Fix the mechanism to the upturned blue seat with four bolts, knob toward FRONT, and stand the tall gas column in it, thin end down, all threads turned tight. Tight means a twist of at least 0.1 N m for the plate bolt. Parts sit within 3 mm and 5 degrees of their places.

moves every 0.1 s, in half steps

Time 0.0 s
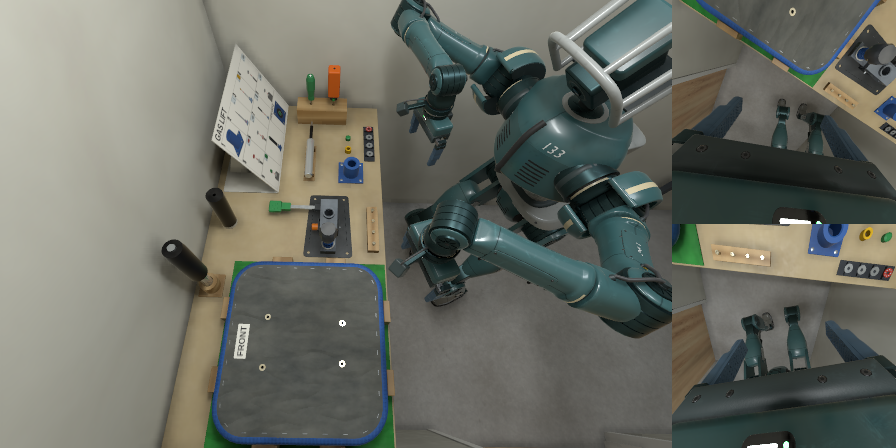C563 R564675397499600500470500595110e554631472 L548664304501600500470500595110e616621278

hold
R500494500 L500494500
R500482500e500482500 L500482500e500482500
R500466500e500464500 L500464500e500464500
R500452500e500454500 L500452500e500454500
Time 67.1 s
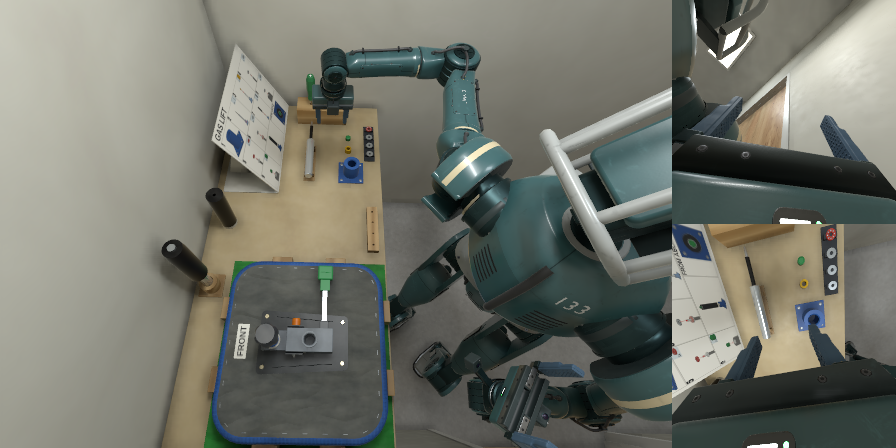C563 R502685434500598518600499502066e578630423 L587633242511401495441498419110e653709241

R508512645508506501500
R508516643506506503500
R506522641506506503500
R505530633
R501534617
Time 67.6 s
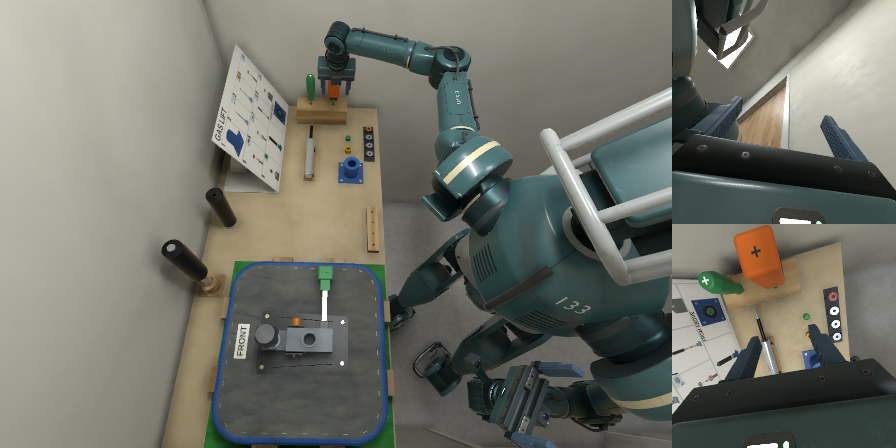C563 R505691470501598521600500498066e573633424 L587633242511401495441498419110e653709241

R498530586
R497522556
R495512528
hold
R496500500502500500500
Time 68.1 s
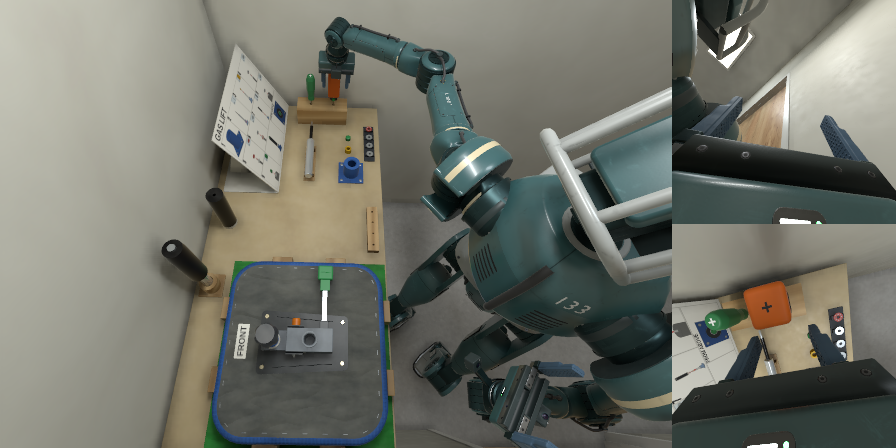C563 R505695481500598522600500498066e566636424 L587633242511401495441498419110e653709241

hold
hold
hold
hold
R499512514
R497526530500498500500
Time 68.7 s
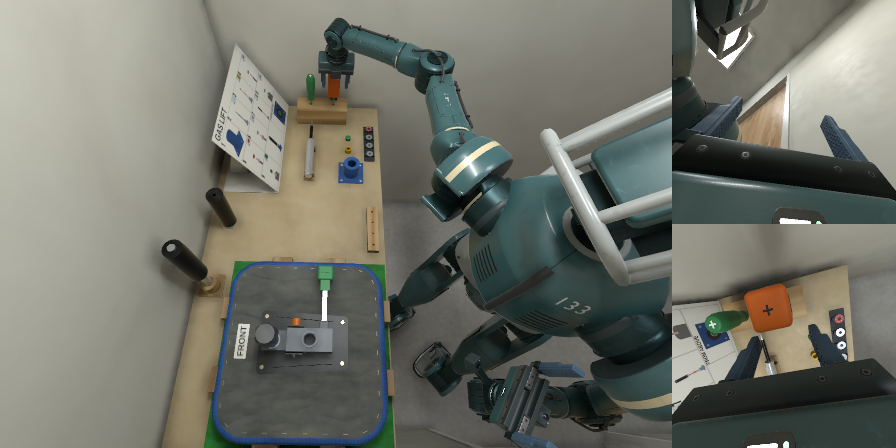C563 R505696483500597522600500498066e565636424 L587633242511401494441498419110e653709241

R494536542
R494538544
R496528538
R499516530
R500506518
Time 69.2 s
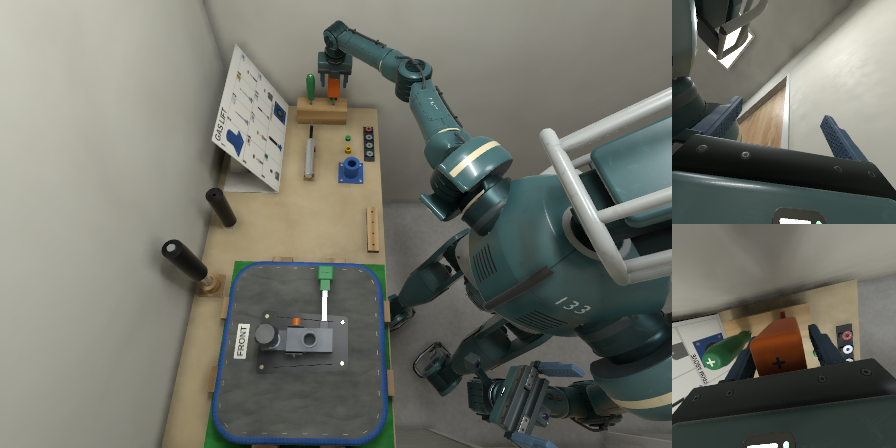C563 R504703492500598522600500499066e553641423 L587633242511401495441498419110e653709241

R499502506502498500500
hold
R502500500500500500460
R500500500500500500460
R500500500500500500460
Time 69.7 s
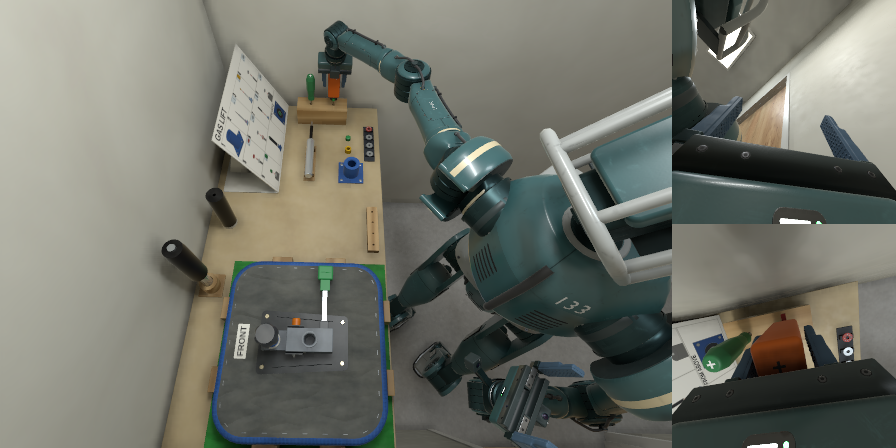C563 R503703492500597523600500500050e552641423 L587633242511401494441498419110e653709241

R500500500500500500460
R502500500500500500460
R498500500500500500490
R498500500500500500490
R498500500500500500490
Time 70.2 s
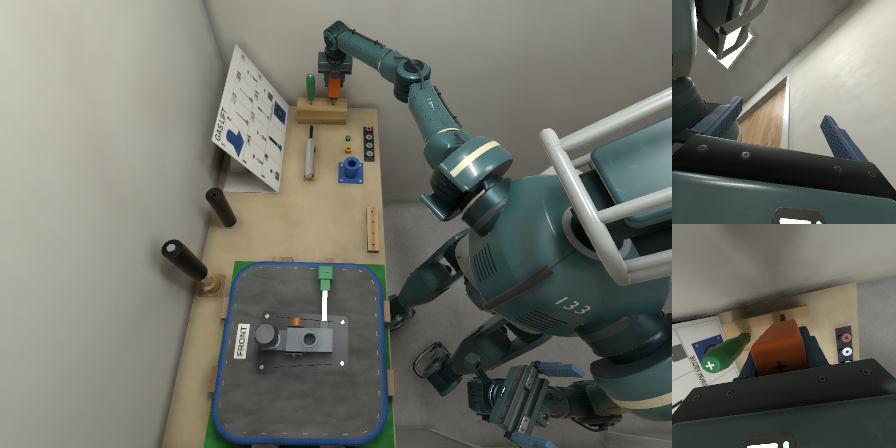C563 R504703492501597523600499500042e552641423 L587633242511401494441498419110e653709241

hold
hold
R498500500500500502500
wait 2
R498476500
R498452500
R500430500
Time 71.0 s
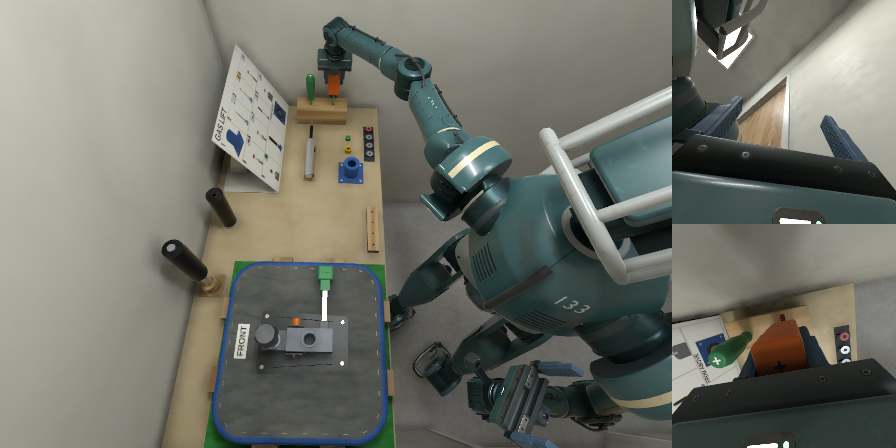C563 R504699492501597522600499500042e553639423 L587633242511401495441498419110e653709241

R500418500
R502412502
R500416498
R496426480500494500500
R490438455502486500500
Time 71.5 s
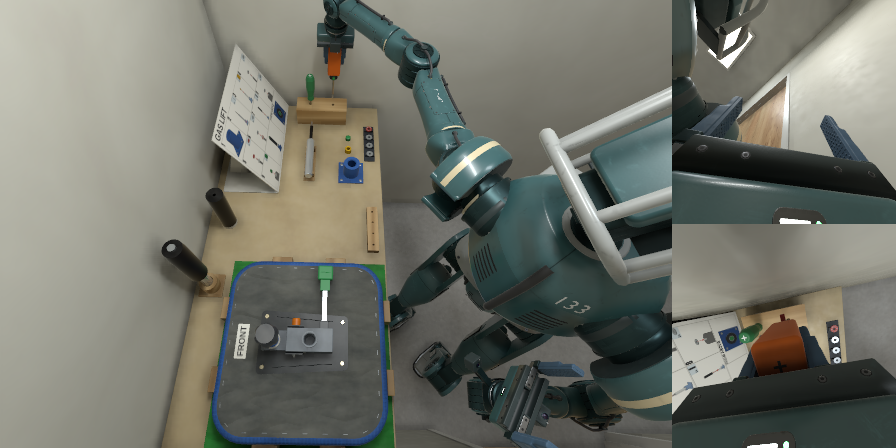C563 R503679491500598522600500501042e555629423 L587633242511401494441498419110e653709241

R481460424502476500500
R474482397500470500500
R468494374498464500500
R464494358498460500500
R463492348498456500500
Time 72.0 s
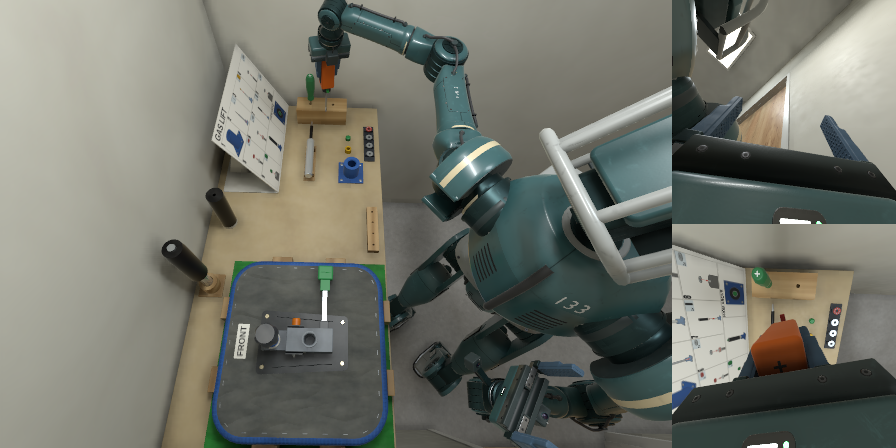C563 R496673464493597522596500528042e570627424 L587633242511401494441498419110e653709241

R461492343498454500500
R459494341498454500500
R459494341498454500500
R459494341498454500500
R459494341498454500500
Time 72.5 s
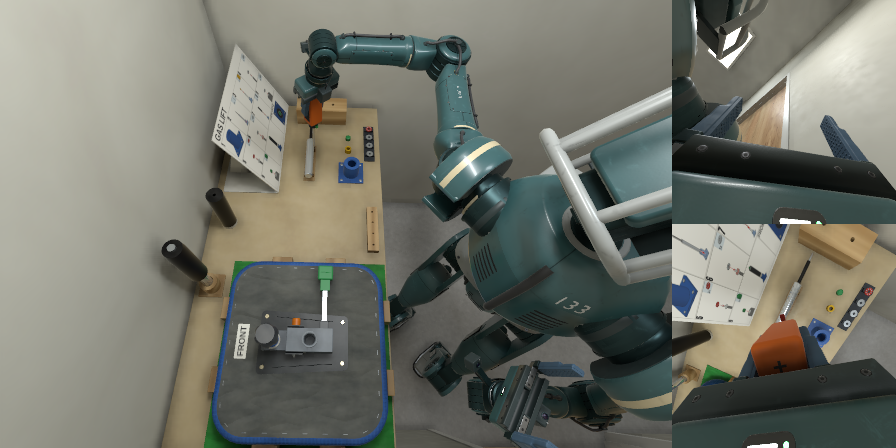C563 R486671423485597518576500564042e569626424 L587633242511401494441498419110e653709241

R461496345500454500500e438508500
R463496350500456500500e424512497
R462496354498456500500e414512492
R462496356498458500500e405508485
R464498356498458500500e396514476
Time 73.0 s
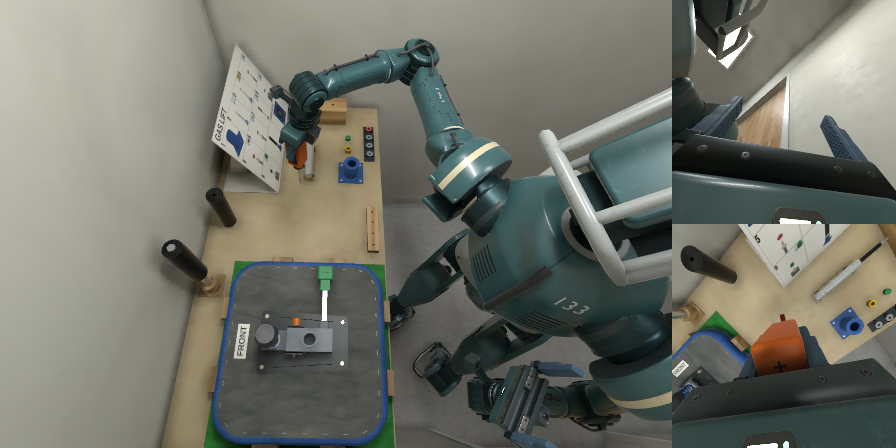C563 R477670385480597510546500589042e549628422 L587633242511401494441498419110e652710241

R466498356500458500500
R466500358500458500500
R466500360500458500500
R464500360498458500500
R466498358498458500500
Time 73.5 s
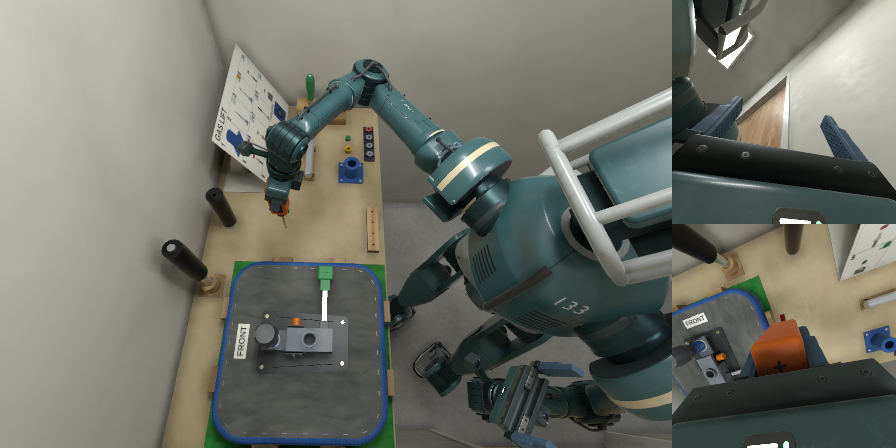C563 R467671347478598502509500600042e520633409 L587633242511401494441498419110e653709241

R466500358500458502500
R468500358500458502500e411518401
R474502361498464500500
R479504365498476500500
R486512376500488502500
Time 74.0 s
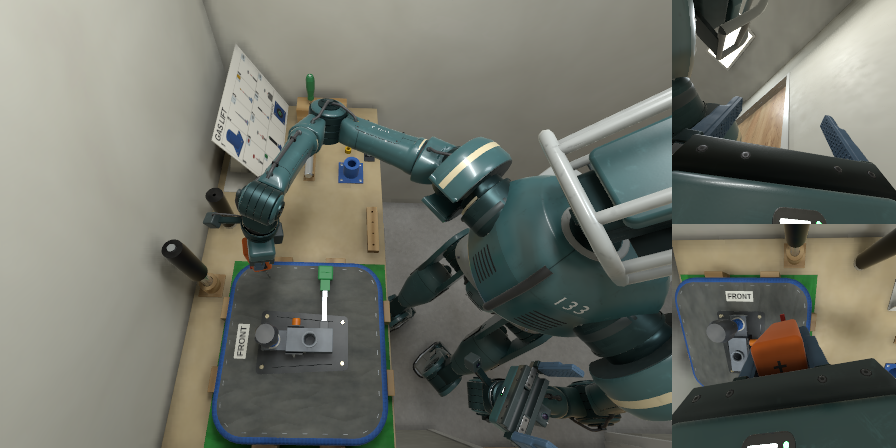C563 R460672311479598495477500597042e497639382 L587633242511401494441498419110e653709241

R491516389500496502500
R496520415
R499526450
R500524480
hold
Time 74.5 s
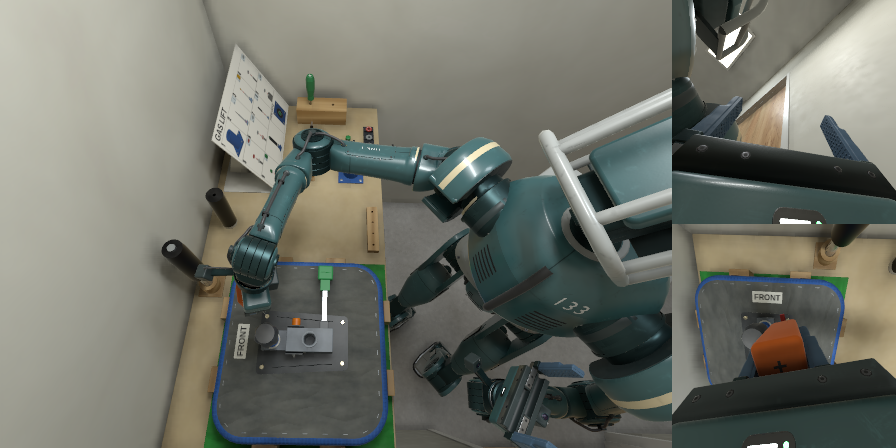C563 R459678292478597495475500597042e491642366 L587633242511401494441498419110e653709241

hold
R500496500
hold
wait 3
R502510502
R502522504
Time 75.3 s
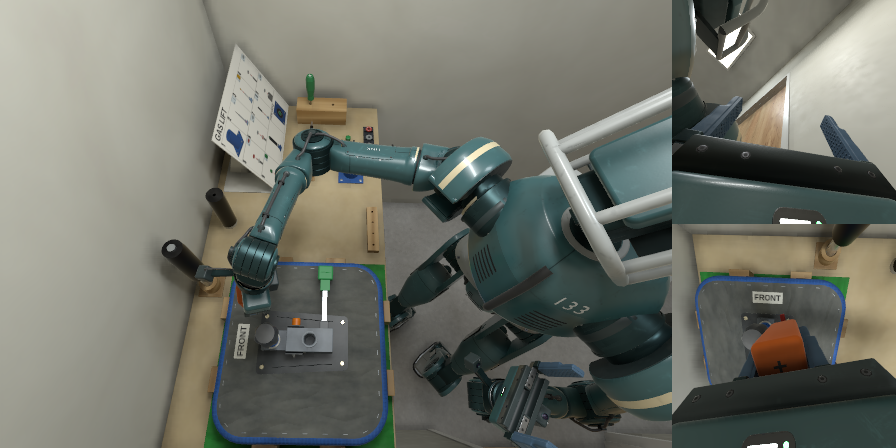C563 R459678292478597494475500597042e491642366 L587633242511401494441498419110e653709241

R502528504
R502524502
R502522500
R500520500
R500520500
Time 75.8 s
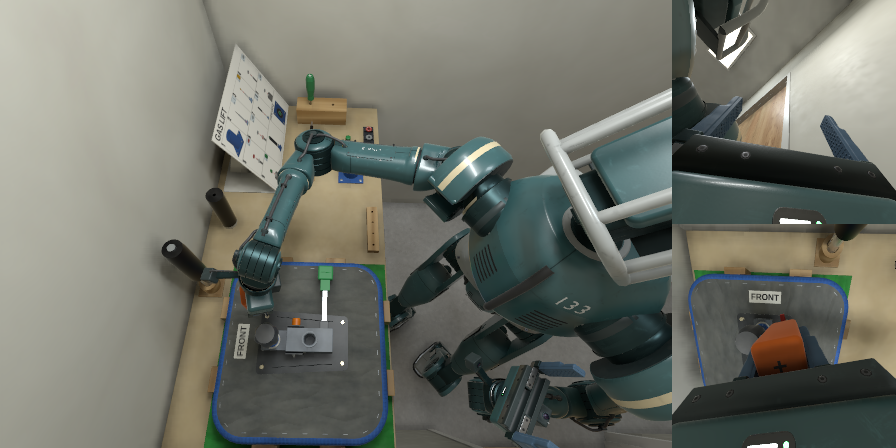C563 R459683292478597494475500597042e492644367 L588633242511401495441498419110e653709241

hold
hold
R500522502
hold
hold
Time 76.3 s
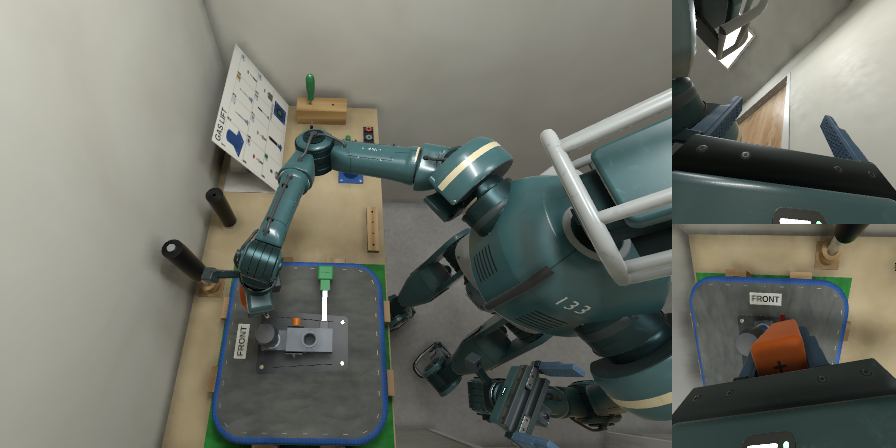C563 R459683292476597494475500597042e492645367 L588633242511401495441498419110e653709241

hold
R500522498
hold
hold
R502522500
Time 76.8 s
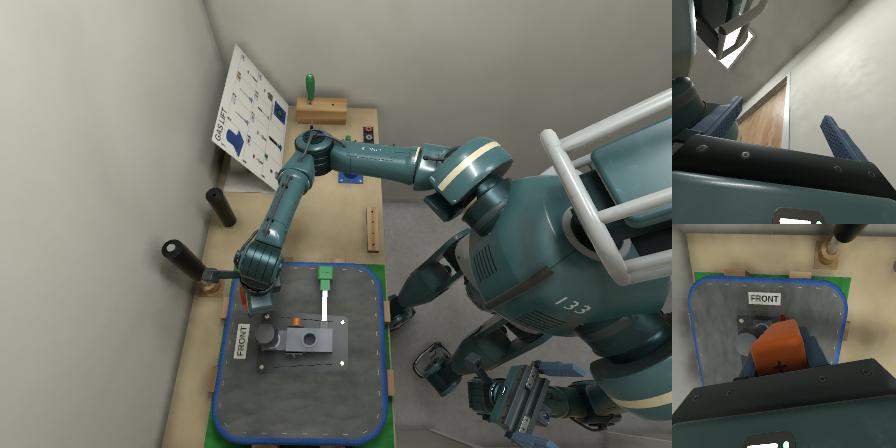C563 R459683292477597495475499597042e492645367 L588633242511401495441498419110e653709241

hold
hold
R502522504
hold
hold
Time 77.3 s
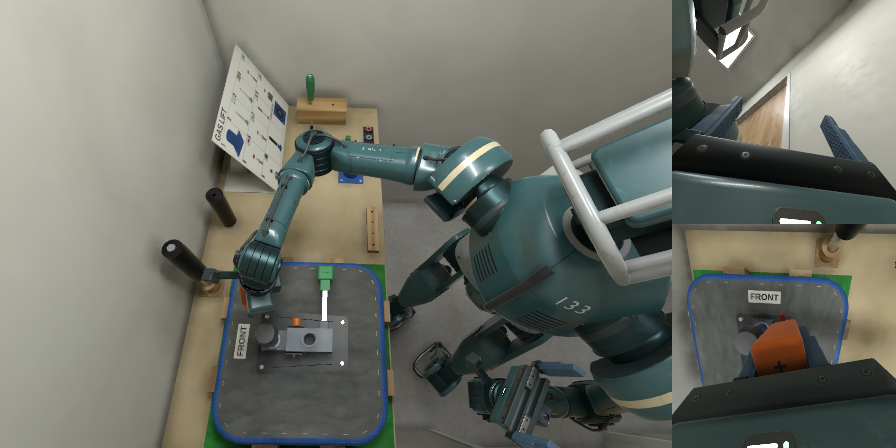C563 R459684292478597494475500597042e492645367 L588633242511401494441498419110e653709241

hold
hold
R504522500
hold
hold
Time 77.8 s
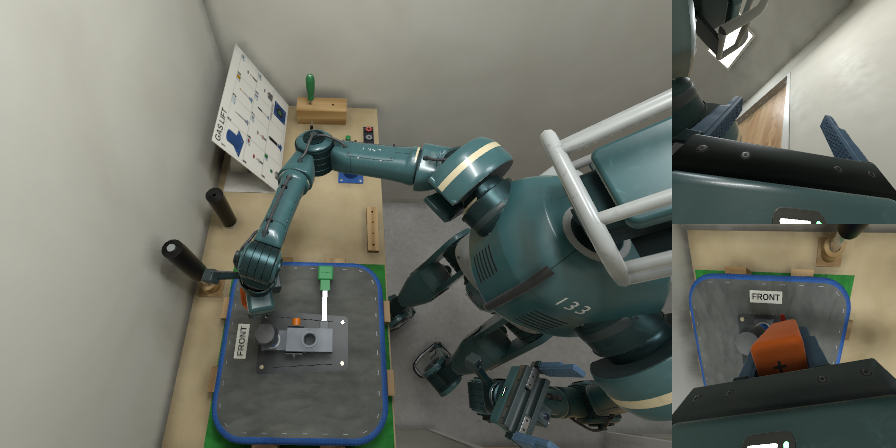C563 R459684292477597493475501597042e492645367 L588633242511401494441498419110e653709241

hold
hold
R500520496
hold
R502518500
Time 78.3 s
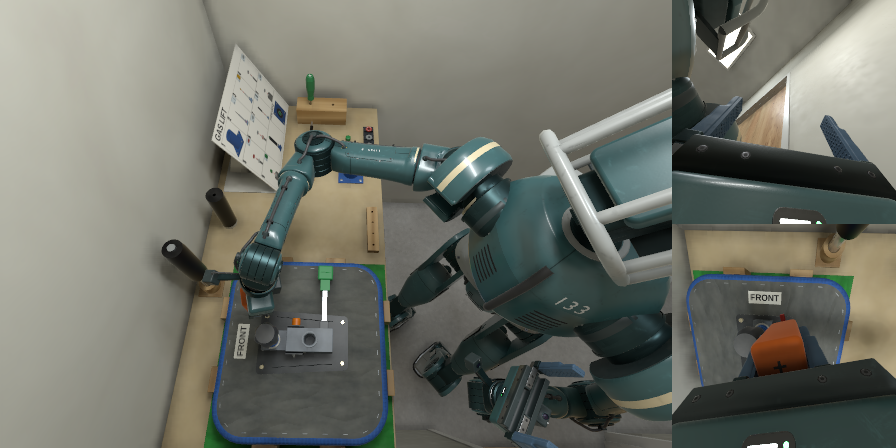C563 R459685292477597494475500597042e492645367 L587633242511401494441498419110e653710241

R502514502
hold
hold
hold
hold
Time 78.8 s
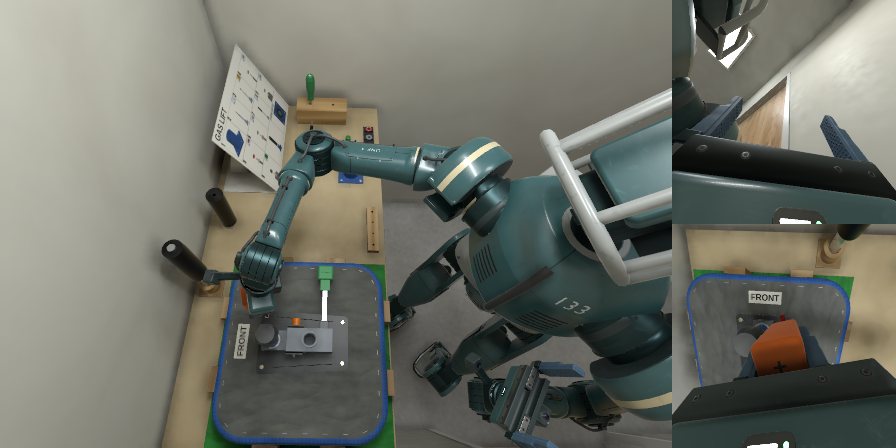C563 R459685292477597494474500596042e492645367 L588633242511401494441498419110e653709241

hold
hold
R500516502
hold
hold
hold
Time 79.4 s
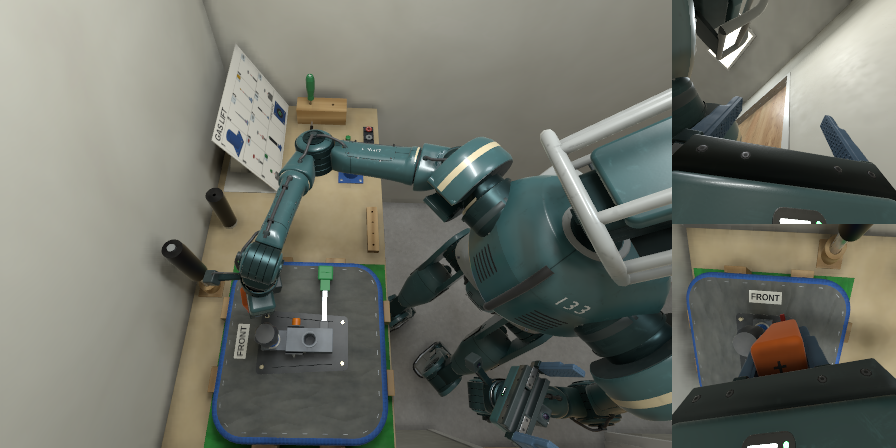C563 R459685292477597494473500596042e492645368 L588633242511401494441498419110e653709241

R500508502
R500502502
R500500502500502496500
R500498500500498496500
R500490500500498498500
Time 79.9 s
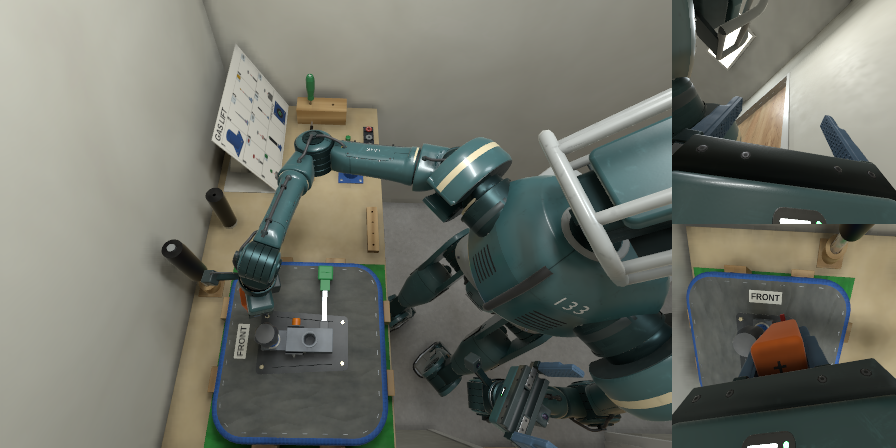C563 R459685292478597493472500596042e492645368 L587633242511401494441498419110e652710241

R498478500e497484494
R484454498500504498500
R467442489500506500500
R446450457
R439466422
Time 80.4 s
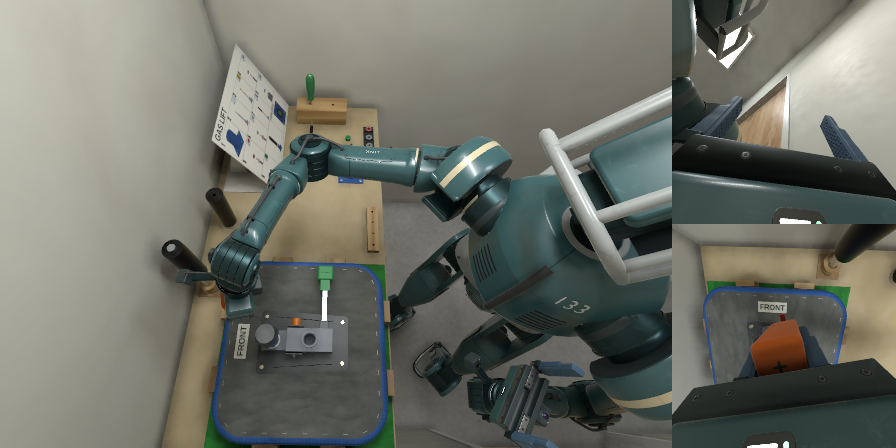C563 R451675286479598494475500597042e490641361 L587633242511401495441498419110e653709241

R466484396
R505498390
R540510403e503500426
R558518425e505506452
R547526454e503510472
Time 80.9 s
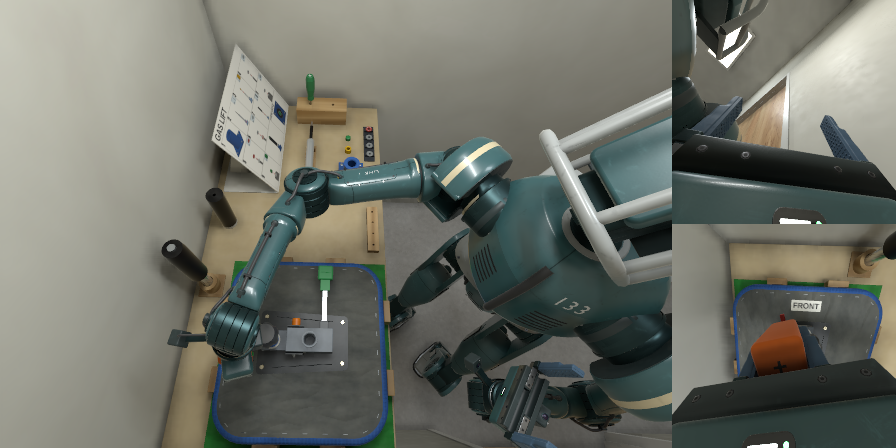C563 R456676263478597494474500597042e489640338 L587633242511401494441498419110e653709241

R526528478500502498500
R509518493
R502506498
hold
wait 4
R502506500
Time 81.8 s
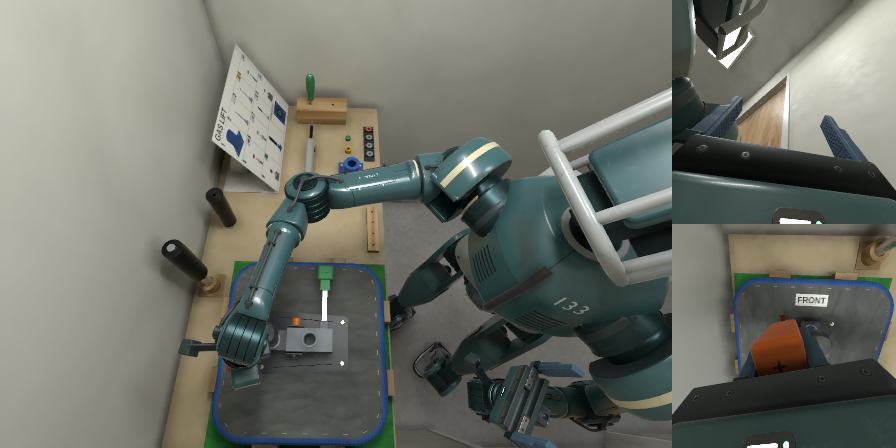C563 R458680261478598495475500597042e490641336 L587633242511401494441498419110e652710241

R504516500
R502522500
R500520500
R500516500
R502518500
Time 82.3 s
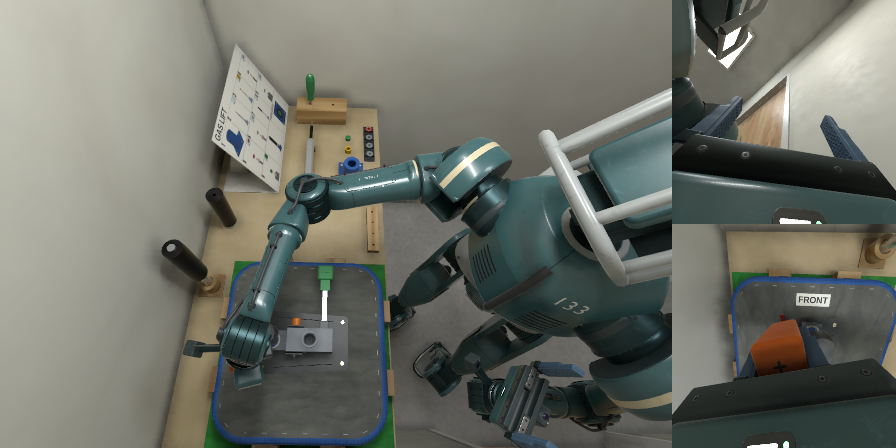C563 R458684261478597494475500597042e490644336 L587633242511401494441498419110e652710241

hold
R500520500
hold
hold
hold
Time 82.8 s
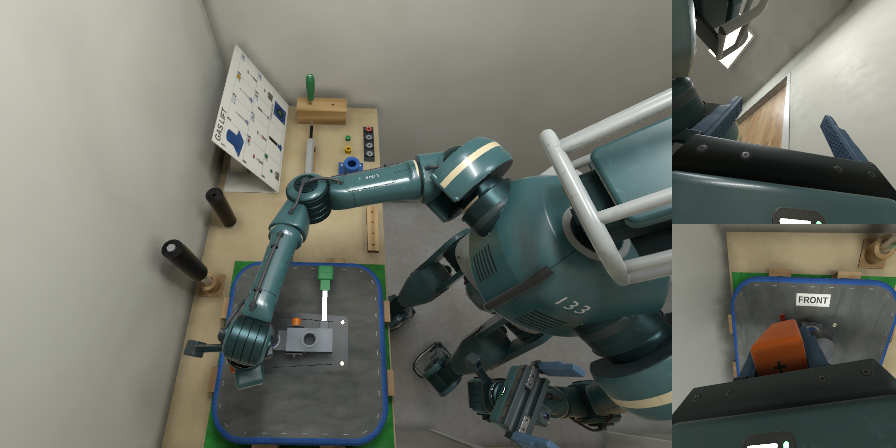C563 R458684261478597494475500597042e490644336 L588633242511401495441498419110e653710241

hold
hold
R500520500
hold
hold
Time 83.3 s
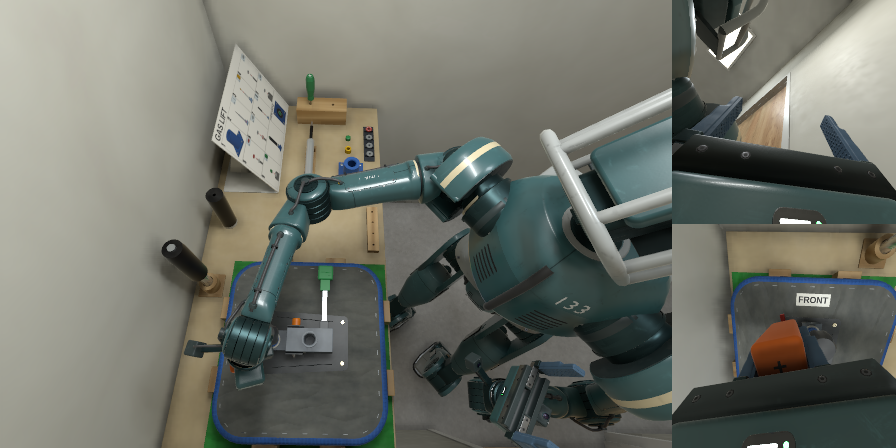C563 R458684261478597494475500597042e490644336 L588633242511401495441498419110e653710241

hold
hold
hold
R500518500
hold
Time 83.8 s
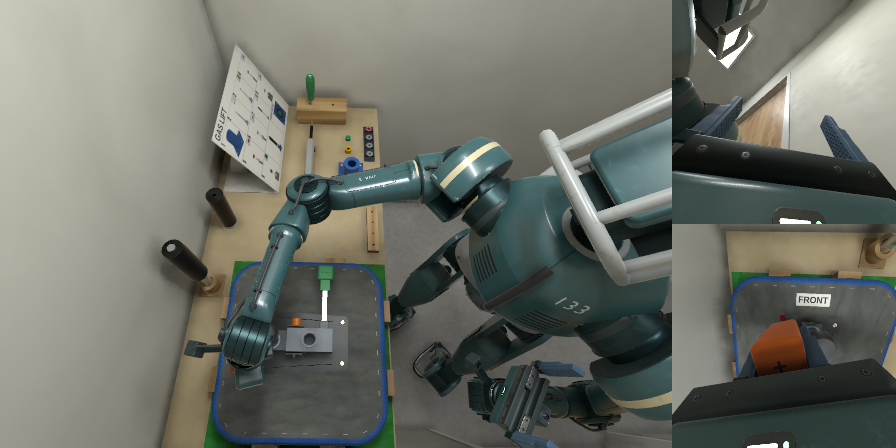C563 R458684261478597494475500597042e490644336 L588633242511401495441498419110e652710241

R500518500
hold
R500518500
hold
hold
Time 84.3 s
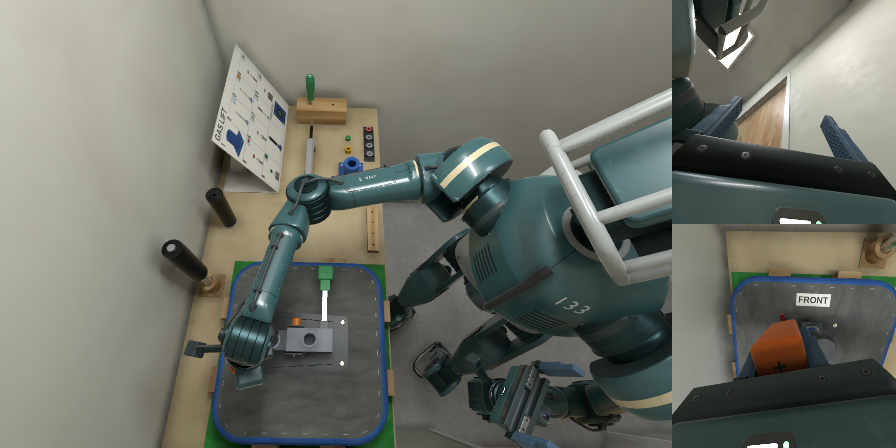C563 R458684261478597494475500597042e490644336 L588633242511401495441498419110e652710241

R500518500
hold
hold
R500518500
hold
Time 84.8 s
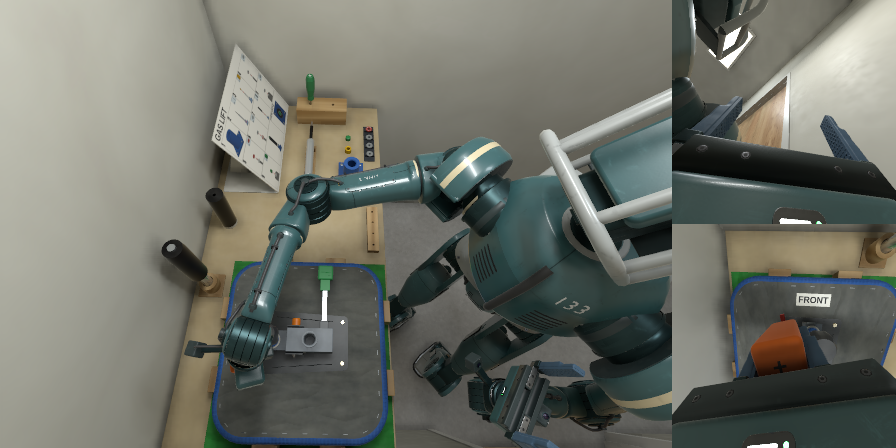C563 R458685261478597494475500597042e490644336 L588633242511401495441498419110e652710241

hold
hold
R500518500
hold
hold
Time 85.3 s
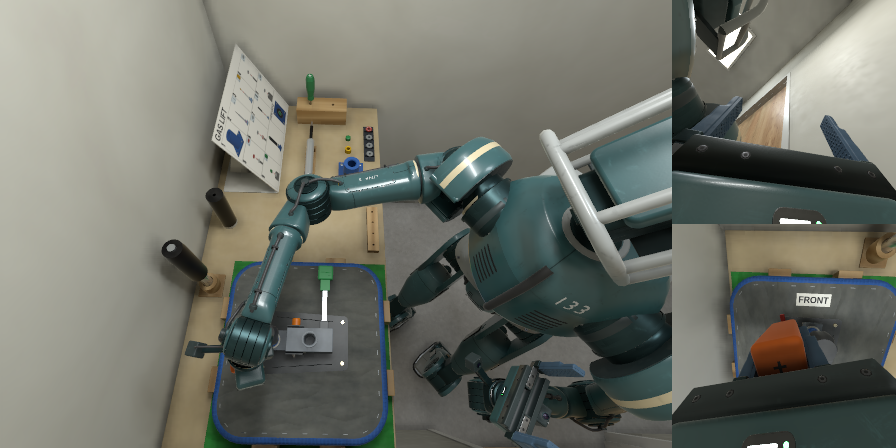C563 R458685261478597494475500597042e490644336 L588633242511401495441498419110e652710241

hold
hold
hold
hold
hold
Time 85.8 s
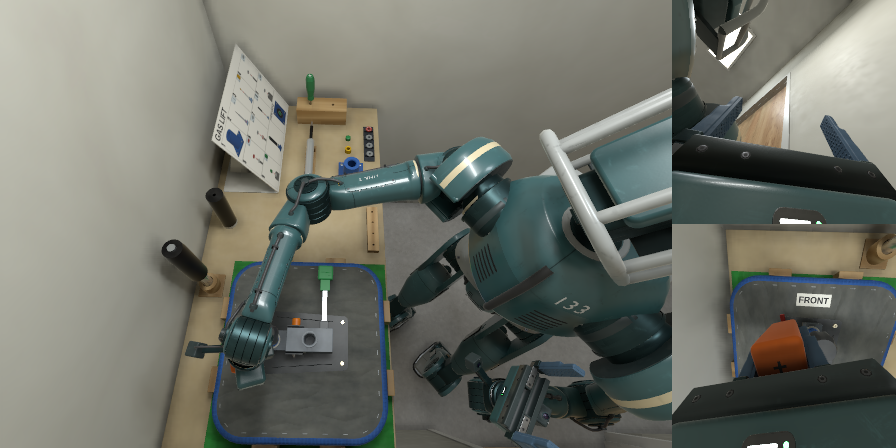C563 R458685261478597494474500597042e490644337 L588633242511401495441498419110e652710241

hold
hold
R500516502500504498500
hold
R500510500
R500502500
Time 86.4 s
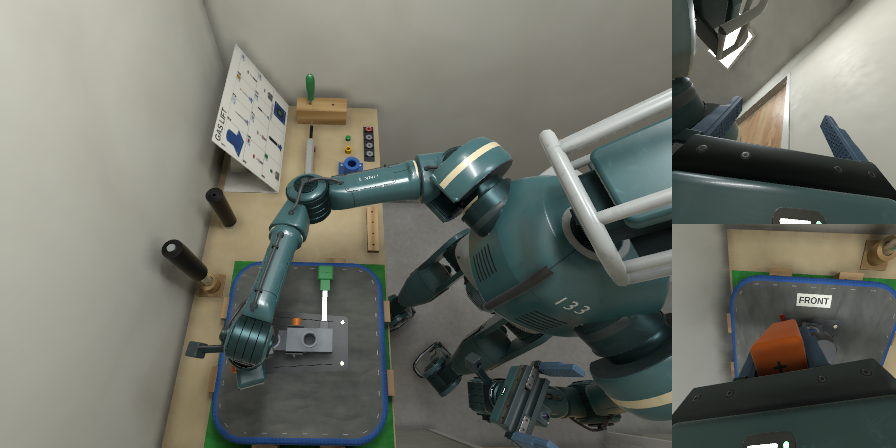C563 R458685261478597494473500596042e490644337 L588633242511401495441498419110e652710241

R500498500500502498500
R500498500500498498500
R500492500500496498500
R502482500
R517468496500500500500
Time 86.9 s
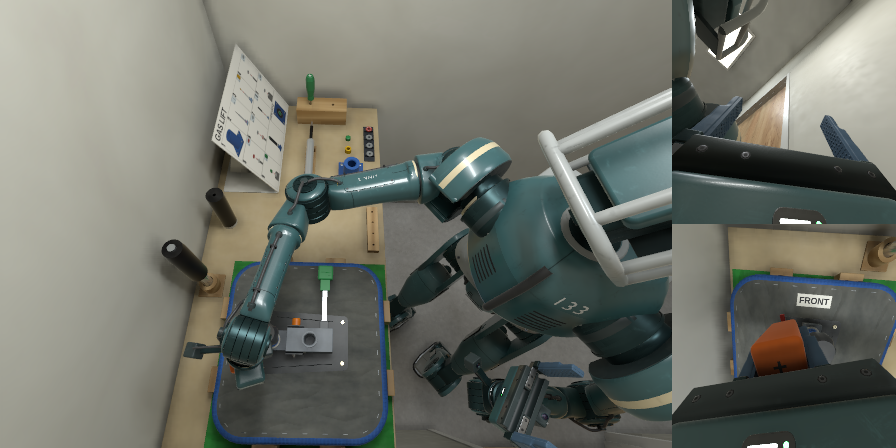C563 R458684261479598494472500596042e490644337 L587633242511401494441498419110e652710241

R537456490
R569460491500496500500
R602476500500484500500e498498520
R624494510500476500500e498504524
R631502513502472500500e498506516
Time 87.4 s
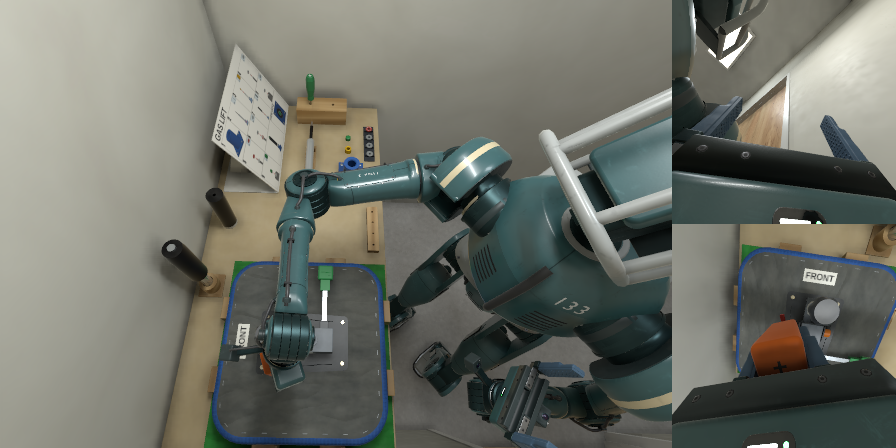C563 R478677260478597491463500593042e489642339 L587633242511401495441498419110e652709241

R631504513502472498500
R626502510500474498500e500496498
R604504508500478498500e498482498
R572512507500484498500
R540516504
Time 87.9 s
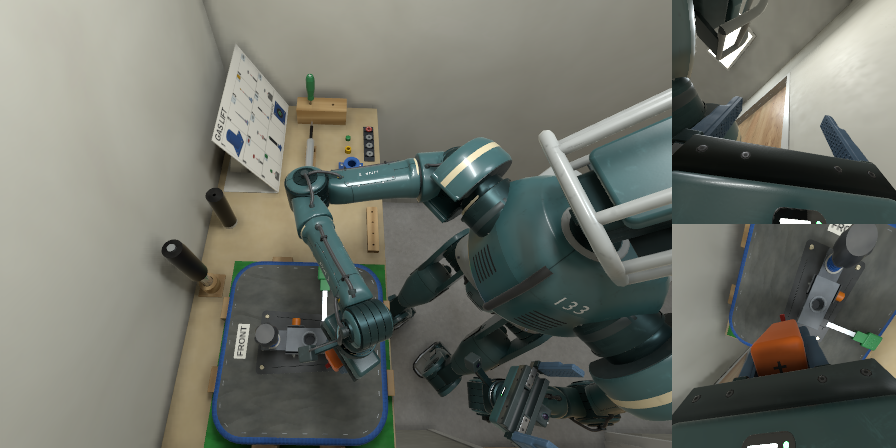C563 R506678263481597487445500583042e489641339 L587633242511401495441498419110e652710241

hold
R504500500500498500500
R500498500
hold
hold
hold
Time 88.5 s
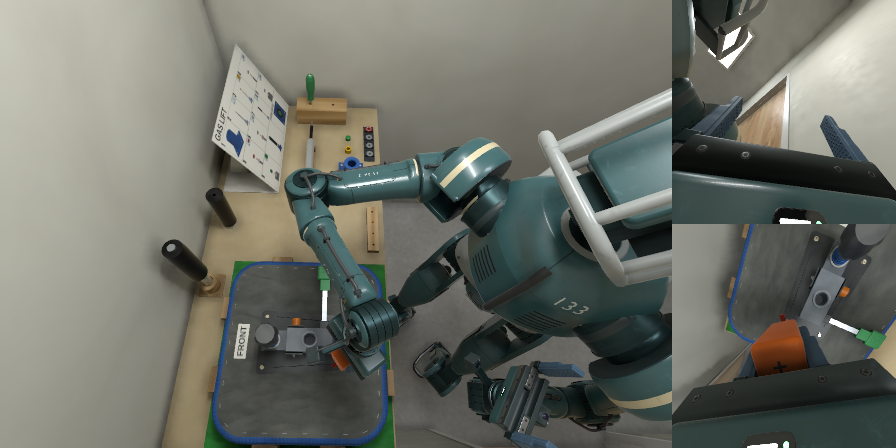C563 R508680263482597487443500582042e489642339 L587633242511401494441498419110e652710241

hold
R498508498
R496518496
R498522496
R500520498
R502518500
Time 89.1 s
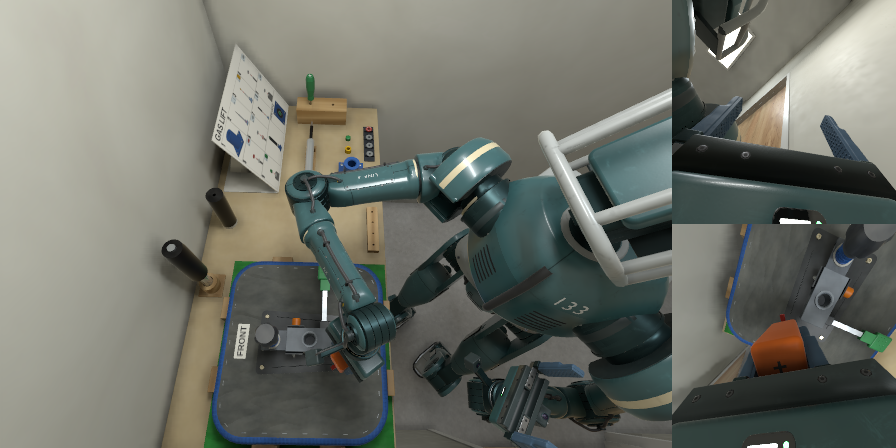C563 R508684262482598487443501582042e490644339 L587633242511401494441498419110e652710241

R500520500
hold
R498522500
hold
hold
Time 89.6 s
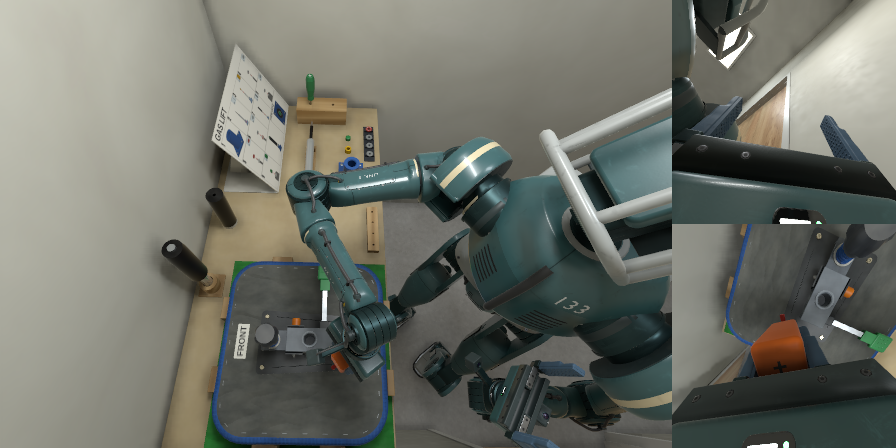C563 R508684262482597487443500582042e490644339 L588633242511401495441498419110e652710241

hold
hold
hold
hold
R498520500
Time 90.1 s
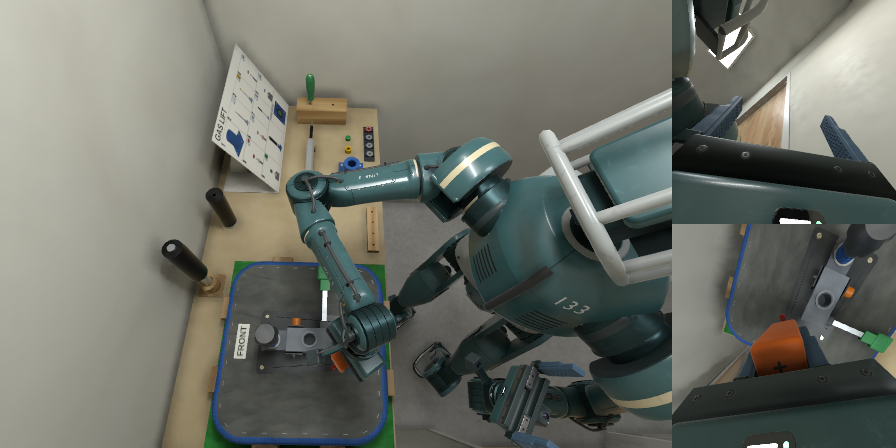C563 R508684262482597487443500582042e490645339 L588633242511401495441498419110e652710241

hold
hold
hold
hold
hold
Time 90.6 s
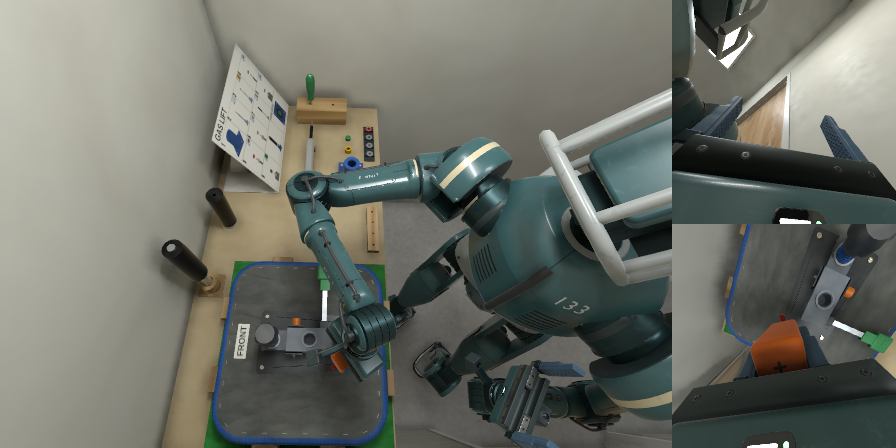C563 R508684262482597487443500582042e490645339 L588633242511401495441498419110e652710241

hold
R498520500
hold
hold
hold
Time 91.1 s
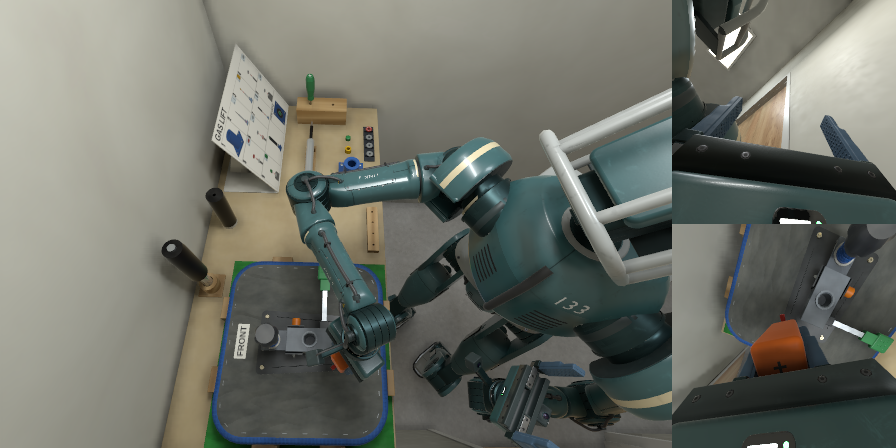C563 R508685262482597487443500582042e490645339 L588633242511401495441498419110e652710241

hold
hold
hold
R500518500
hold
